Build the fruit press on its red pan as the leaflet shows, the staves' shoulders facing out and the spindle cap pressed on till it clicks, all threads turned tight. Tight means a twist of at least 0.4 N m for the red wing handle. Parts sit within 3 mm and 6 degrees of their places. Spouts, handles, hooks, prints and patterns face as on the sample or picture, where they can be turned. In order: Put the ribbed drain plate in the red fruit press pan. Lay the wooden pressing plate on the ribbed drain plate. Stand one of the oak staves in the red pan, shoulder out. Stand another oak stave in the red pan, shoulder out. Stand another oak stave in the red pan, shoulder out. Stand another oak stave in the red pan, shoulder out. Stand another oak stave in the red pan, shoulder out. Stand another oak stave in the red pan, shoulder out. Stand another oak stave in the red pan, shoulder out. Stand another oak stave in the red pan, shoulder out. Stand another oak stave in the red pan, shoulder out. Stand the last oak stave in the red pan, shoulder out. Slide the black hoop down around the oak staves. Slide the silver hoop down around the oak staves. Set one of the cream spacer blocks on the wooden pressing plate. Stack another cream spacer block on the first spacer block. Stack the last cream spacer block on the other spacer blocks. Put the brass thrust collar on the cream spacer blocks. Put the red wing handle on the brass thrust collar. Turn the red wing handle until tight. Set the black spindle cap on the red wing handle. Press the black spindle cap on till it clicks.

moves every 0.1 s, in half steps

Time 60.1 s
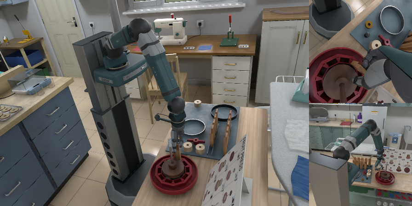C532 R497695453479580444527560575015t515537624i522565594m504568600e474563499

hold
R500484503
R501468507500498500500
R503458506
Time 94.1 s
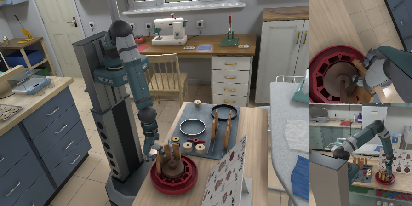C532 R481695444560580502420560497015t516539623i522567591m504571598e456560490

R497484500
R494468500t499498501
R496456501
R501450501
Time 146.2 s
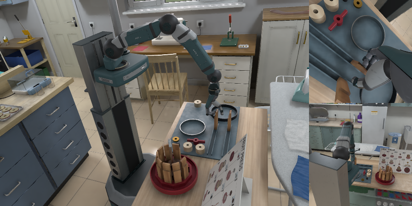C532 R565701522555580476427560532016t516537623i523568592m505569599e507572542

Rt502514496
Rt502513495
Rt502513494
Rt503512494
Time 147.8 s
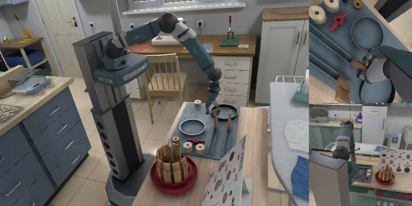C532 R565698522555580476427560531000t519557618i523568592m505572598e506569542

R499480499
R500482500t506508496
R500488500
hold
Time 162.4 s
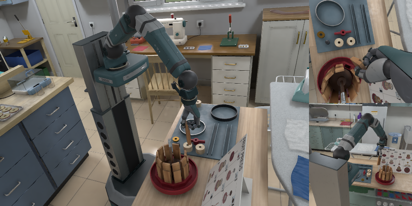C532 R506662451444580478574560529000t525558617i523569591m505570598e472550506

R466488469500454500500
R483492483500476500500
hold
R500500500
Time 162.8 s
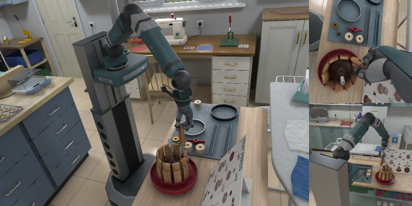C532 R502660446450580466566560545000t525558617i523569591m505570598e469549505

hold
R500502500500498500500
R503506494500486500500
R507514490500476500500
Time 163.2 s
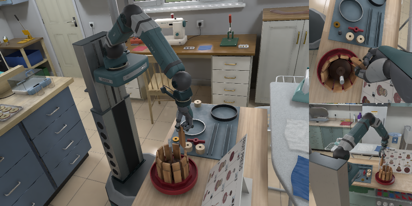C532 R502661445453580463563560549000t525558617i523569591m505570598e469549505

R506532492500480500500
R503552494500488500500
R501566499
R500572500
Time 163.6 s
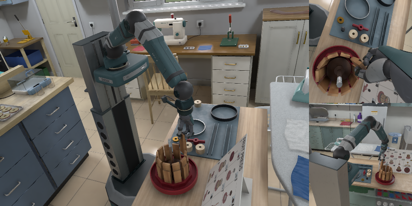C532 R503673444455580460559560554000t525558617i523569591m505570598e472556502

R500574500
R500572500
R500556500
R500536500
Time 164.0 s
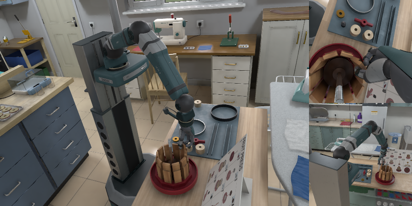C532 R503686444455580460559560554000t525558617i523569591m505570598e475565498

R499524501
R500520503
R500518503
R500518503
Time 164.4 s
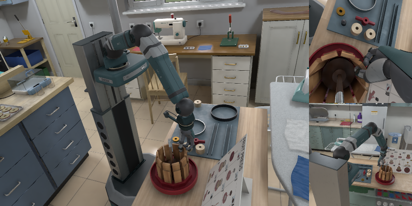C532 R503691444456580459559560554000t525558617i523569591m505570598e475568497

R501514507
R501514510
R500516508
R500516506
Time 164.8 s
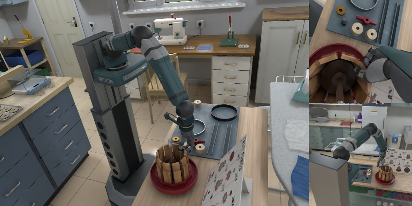C532 R503695446456580459559560554000t525558617i523569591m505570598e476570497

R500510503
hold
hold
hold
Rt502484507
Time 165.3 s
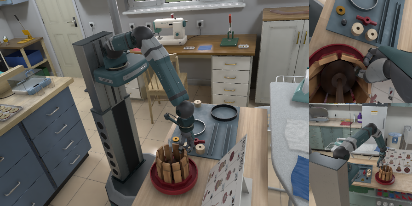C532 R503695446456580459559560554000t525557617i523569591m505570598e476571497

Rt501484507
Rt500484507
Rt495488504i500500499
Rt492494501
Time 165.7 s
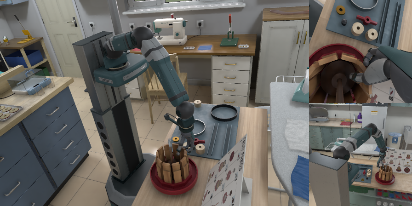C532 R503696446456580459559560554014t525540625i523568591m505569598e476571497

Rt492495501
Rt494495501
Rt497496500
Rt497496500
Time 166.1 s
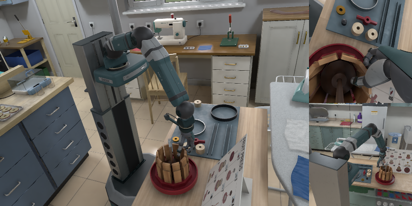C532 R503695446456580459559560554020t516534626i523568591m505569598e476571497

Rt498498500
Rt499501500
hold
R500496500
R501480501
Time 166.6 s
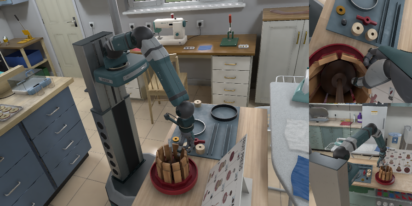C532 R503695446456580459559560554020t515534626i523568591m505569598e476571497

R504462504500498500500
R507454504
R510458504500498500500
R506474503
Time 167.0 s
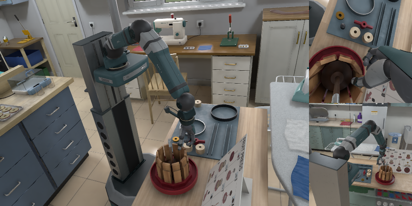C532 R505686447456580459558560555020t515534626i523568591m505569598e476564499

Rt499500500
hold
hold
Ri500501501
Rt500495501i500502510m500501502
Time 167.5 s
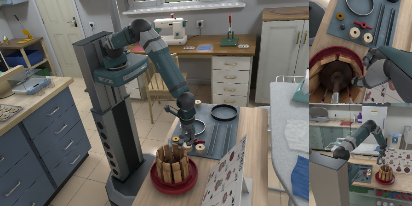C532 R505685447456580459558560555020t514534625i523569591m505569598e476564500

Rt500481502i500510527m500507512
Rt500466500i500527531m501521522
Rt501461497i501531521m501530522
Rt501471495i501524506m501528513
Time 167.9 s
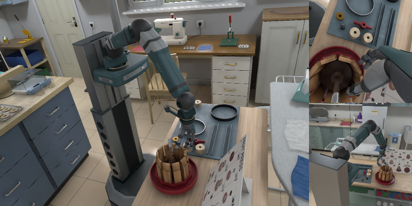C532 R505685447456580459558560555074t515504627i523595625m506589620e476564500

hold
Rt500494498m501507501
Ri500501500
Rt500499500
R503492500t500516501i500487501m500489500
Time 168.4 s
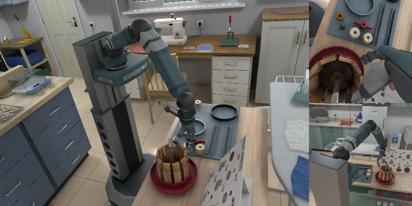C532 R505685447456580459558560555096t515488623i524606624m507606625e476564500

R507472501t500518501i500488501m500487500
R518464507499504499500t500515501i500488500m500488500
R538476519497508497500t500513500i500490499m500488500
R562496529494512494500t500515500i500488500m500488500
